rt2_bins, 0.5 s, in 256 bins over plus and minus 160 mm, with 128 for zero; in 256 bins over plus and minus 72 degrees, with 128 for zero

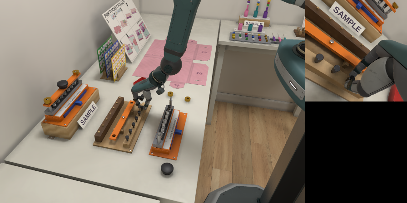R 575 -145 851, 0 0 -100, 95 -30 0, 2, tips 15 33 124, 16 56 126, 6 43 71. Base. Camera 469 657 1486, 6 -79 -60, -100 -8 0

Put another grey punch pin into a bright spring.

0 107 138 179 128 128 129 255 128 128 128 128 128 128 128 128 124 128 128 128
